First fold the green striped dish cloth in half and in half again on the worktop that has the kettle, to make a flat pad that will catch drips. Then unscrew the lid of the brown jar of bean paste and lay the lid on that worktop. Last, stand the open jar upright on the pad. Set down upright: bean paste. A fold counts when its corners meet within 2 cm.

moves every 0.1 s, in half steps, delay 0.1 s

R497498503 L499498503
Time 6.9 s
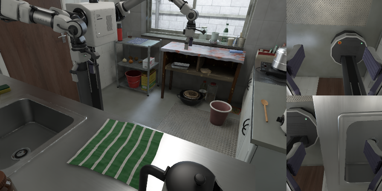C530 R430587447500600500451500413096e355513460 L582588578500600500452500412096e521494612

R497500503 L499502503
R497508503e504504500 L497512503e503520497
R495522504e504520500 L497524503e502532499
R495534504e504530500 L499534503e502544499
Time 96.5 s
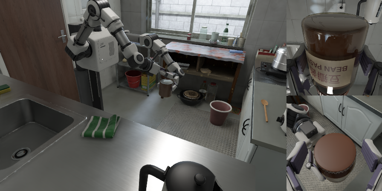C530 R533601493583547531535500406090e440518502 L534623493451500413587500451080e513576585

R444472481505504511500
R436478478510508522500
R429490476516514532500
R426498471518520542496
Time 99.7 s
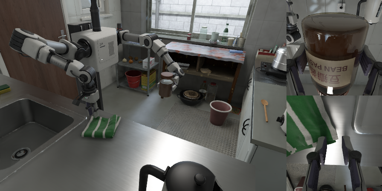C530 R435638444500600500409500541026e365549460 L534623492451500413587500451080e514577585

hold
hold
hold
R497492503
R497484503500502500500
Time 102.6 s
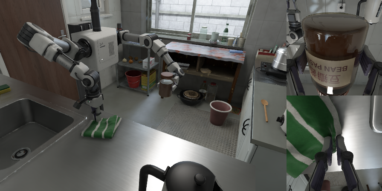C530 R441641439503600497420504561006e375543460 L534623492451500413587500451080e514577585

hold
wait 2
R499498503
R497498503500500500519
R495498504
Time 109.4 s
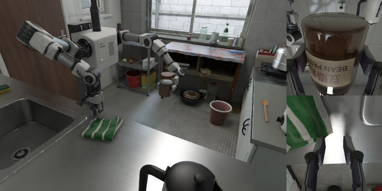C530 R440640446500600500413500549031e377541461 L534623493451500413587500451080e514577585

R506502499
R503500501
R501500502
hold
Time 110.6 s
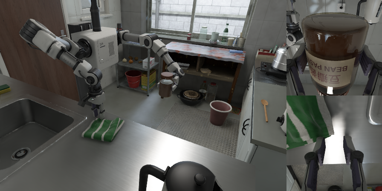C530 R441639445500600500413500549031e378539462 L534623492451500413587500451080e514577585

R497460508
R497460508
R497468508
R498480505
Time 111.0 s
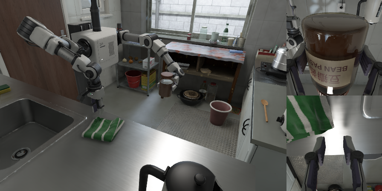C530 R441632446500600500413500549031e375537464 L534623493451500413587500451080e514577585

hold
hold
hold
R495500493498500496500
R493504483496500495505
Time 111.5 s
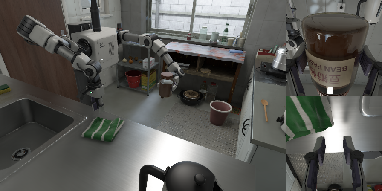C530 R441631446500600500413500549031e374537464 L534623492451500413587500451080e514577585

R491510474494500492500
R491514469493500490500
R491520480493500490500
R493524494494500492500
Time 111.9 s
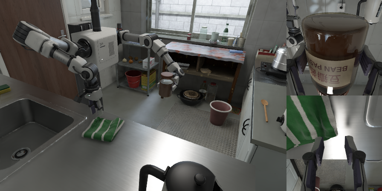C530 R440634439506600496413507549036e367545461 L534623492451500413587500451080e514577585

R496522502
R497516503497500497492
R499506503498500496500
R503498501499500498486
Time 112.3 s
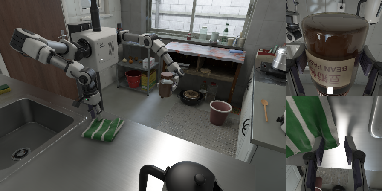C530 R440639439510599494413512548028e365550460 L534623493451500413587500451080e514577585

R506496498
R508496499498500501490
R508496499
R506494499499500498495
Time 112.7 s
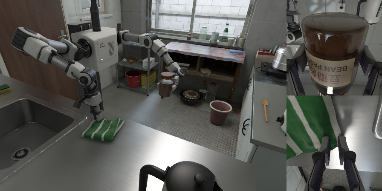C530 R441639438510599493413512548005e369546460 L534623492451500413587500451080e514577585

R506494498
R504494498
R504496500
R505496502500500500500
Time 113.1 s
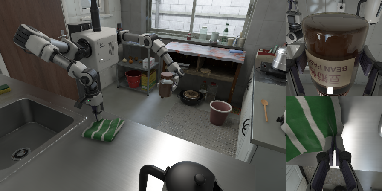C530 R443638437511599493413512548002e372544460 L534623492451500413587500451080e514577585

R509496500
R513496499
R513498499
R513496499
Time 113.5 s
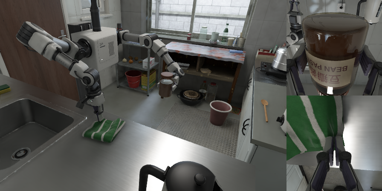C530 R446638436510599494413512548002e377541461 L534623492451500413587500451080e514577585

hold
hold
R497498503
hold
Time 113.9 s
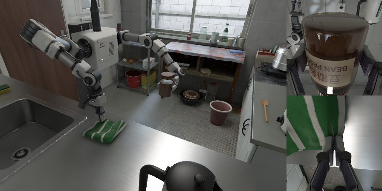C530 R447638436510599494413512548002e379540461 L534623492451500413587500451080e514576585

hold
R495496504500500500514
R493496505500500500526
R490496507
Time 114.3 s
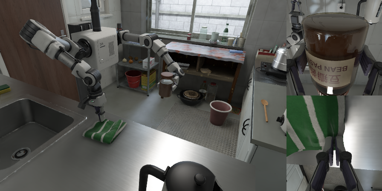C530 R447638436510599494413512548016e378540461 L534623492451500413587500451080e514577585

R487496510
R487492510
R490486511501500502521
R494472516502500506500
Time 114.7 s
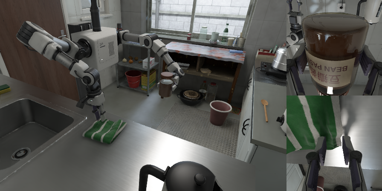C530 R445637437510599494413512549039e374542461 L534623492451500413587500451080e514577585

R498462520504500509521
R502460521505500511500
R502466519504500509500
R501480513504500505500
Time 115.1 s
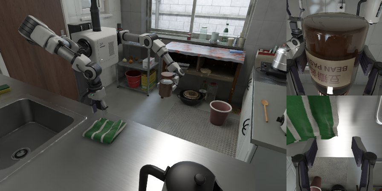C530 R445630440504600497413505549060e379535464 L534623493451500413587500451080e514577585

hold
R496498502
hold
hold
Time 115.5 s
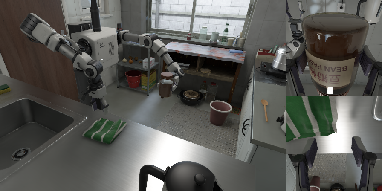C530 R445629440503600498413504549060e379534465 L533623492451500413587500451080e514577585

R506490508500504500500
R517484514500510500505
R532472523500520500500
R546462530501528502506
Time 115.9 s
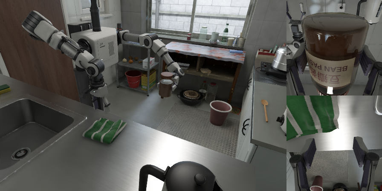C530 R449627443503600498417503555065e384530467 L534623492451500413587500451080e514577585

R560452537501536502500
R570448541503542501505
R574444544502544499500
R574444544502544499504
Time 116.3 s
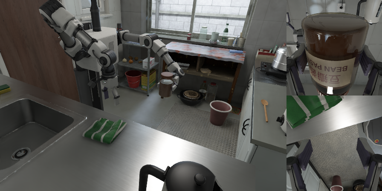C530 R463617450500600498435501576076e403518479 L534623493451500413587500451080e514577585

R574446544502542499500
R576450545502540499500
R578456549502536499500
R579460551502532499506
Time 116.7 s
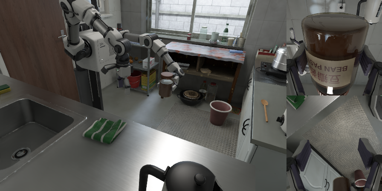C530 R479607459499600499460501591080e420511494 L534623492451500413587500451080e513576585

R579464551501528497500
R579464551501528497500
R577466552501526497500
R580466553501526497510
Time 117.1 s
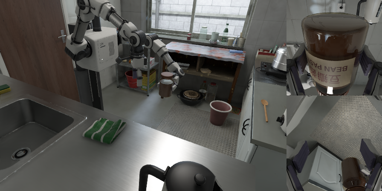C530 R496600469499600499479501598086e434511506 L534623492451500413587500451080e513576585

R580468553501526497500
R580468553501526497500
R580470553502526499500
R578474553502524499500
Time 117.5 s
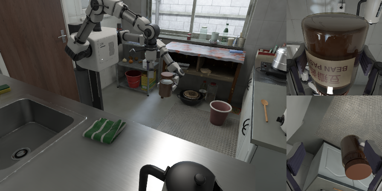C530 R513594479499600499497501600096e446515516 L534623493451500413587500451080e513576585

R575482552501522497500
R572490551501518497500
R566498547501516497500
R555502541499512498500
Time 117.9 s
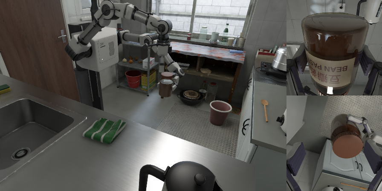C530 R528592489499600499511501599096e457523522 L534623493451500413587500451080e513576585

R538502532499508498500
R522502521
R508500509502502499500
R500498504
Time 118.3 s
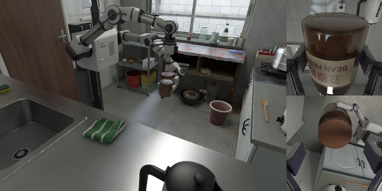C530 R534593494499600499515501599096e461528524 L534623493451500413587500451080e513576585

hold
hold
hold
R497504503
R496512502
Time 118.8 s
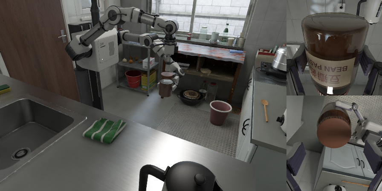C530 R534593494500600500515500599096e461528524 L534623493451500413587500451080e513576585

R496524502
R496532502
R497534503
R495528504
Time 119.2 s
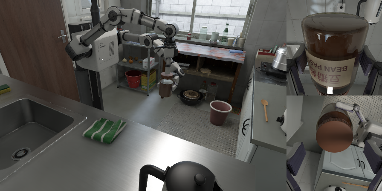C530 R534599493499600500515500599096e462529524 L534623493451500413587500451080e513576585

R497520503
R496510502
R496504502
hold
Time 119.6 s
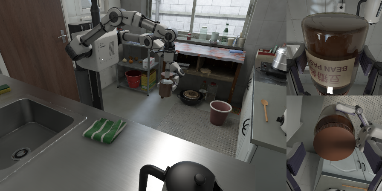C530 R534603493500600500515500599096e462530523 L534623493451500413587500451080e513576585

hold
R497496503500500500460
R497496503500500500460
R497498503500500500460
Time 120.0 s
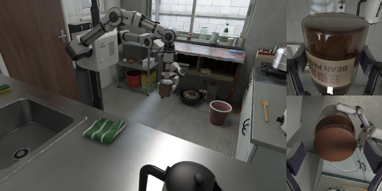C530 R534603493500600500515500599082e462530523 L534623493451500413587500451080e513576585

R497498503499500498460
R497498503499500498490
R497498503500500500490
R497500503500500500490
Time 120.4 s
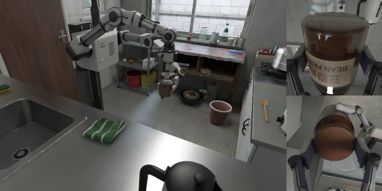C530 R534603494500600500515500599068e462530524 L534623493451500413587500451079e513576585

hold
hold
hold
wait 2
R496498502500480500500
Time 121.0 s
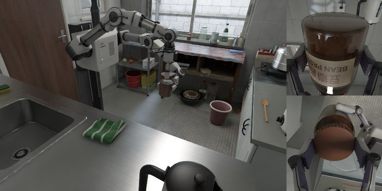C530 R534603494500600500515500599068e462530524 L534623493451500413587500451079e513576585

R496498502500456500500
R497500503500426500500
R497500503498404501500
R497498503498390501500
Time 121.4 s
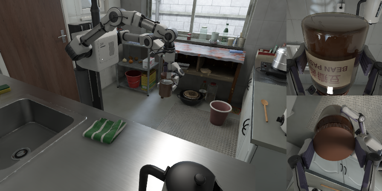C530 R534603494500600500468500595068e462530524 L534623493451500413587500451079e513576585

R497498503500388500500
R496500502500390500500
R496500502500388500500
R496498502499390498500
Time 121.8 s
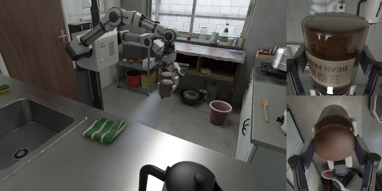C530 R534603494499600500409499542068e462530523 L534623492451500413587500451079e513576585

R499498503497388499500
R499498503497390499500
R499500503500388500500
R498500501499390498500
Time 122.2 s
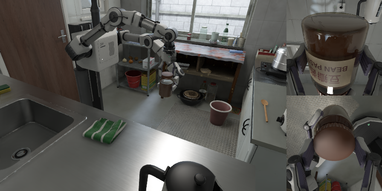C530 R534602494499600500407499464068e462530523 L534623493451500413587500451079e513576585

R498500501499388498500
R497498503499388498500
R497498503499388498500
R499498503499388498500
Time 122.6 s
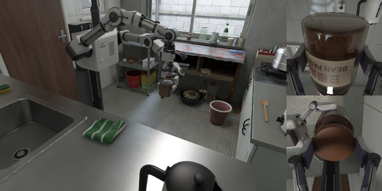C530 R534602494499600500461500408068e462530524 L534623493451500413587500451079e513576585

R499500503499388498500
R499500503499388498500
R499500503499390498500
R499498503500388500500
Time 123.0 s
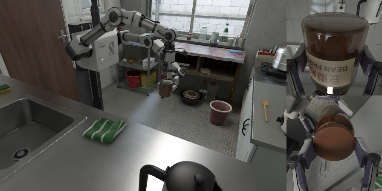C530 R534602493499600500539500408068e462530524 L534623493451500413587500451079e513576585

R497500503500390500500
R497500503499390498500
R497500503499390498500
R497498503500388500500
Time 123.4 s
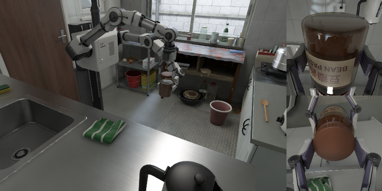C530 R534602494499600499593500464068e462530524 L534623493451500413587500451079e513576585

R499500503500388500500
R499500503500390500500
R496500502500388500500
R497500503500388500500
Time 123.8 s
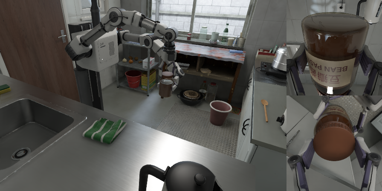C530 R534602493499600499591501542068e462530524 L534623493451500413587500451079e513576585

R497498503500396500500
R497494503500434500500
R496490502499474498500
R496490502
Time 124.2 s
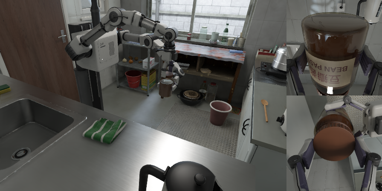C530 R534601493500600499559501580068e462529524 L534623493451500413587500451079e513576585

hold
R497496503
hold
hold
R497492503
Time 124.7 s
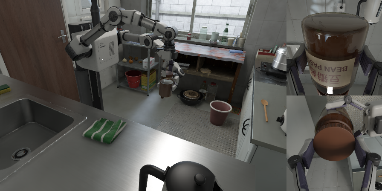C530 R534601493500600499559501580068e462529524 L534623493451500413587500451079e513576585

R496486502
R492476497500504500500
R487472486500510500500
R476474465500522500500
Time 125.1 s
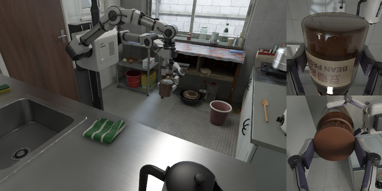C530 R533597492500600499562501578068e461528523 L534623493451500413587500451079e513576585

R465482443500532500500
R453496422500542500500
R448510411500546500500
R447526408498546501500
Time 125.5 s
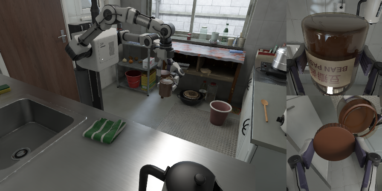C530 R525596477500600500581500558068e455526513 L534623493451500413587500451079e513576585

R448538409498542501500
R448548411498540501500
R449552413498538501500
R450556415498536501500
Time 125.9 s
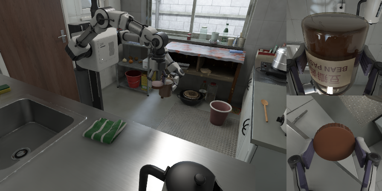C530 R515606457500600501595500532068e450530499 L534623493451500413587500451079e513576585

R450558415498536501500
R449560413496536500500
R449558413496536500500
R449556413498536501500
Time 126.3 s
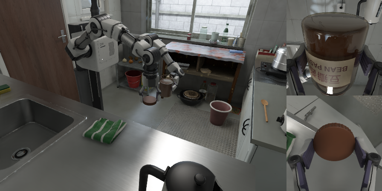C530 R505618439500600500600500507068e445537486 L534623492451500413587500451079e513576585

R450558415498536501500
R455560421498532501500
R460560432497526499500
R469556448497518499500
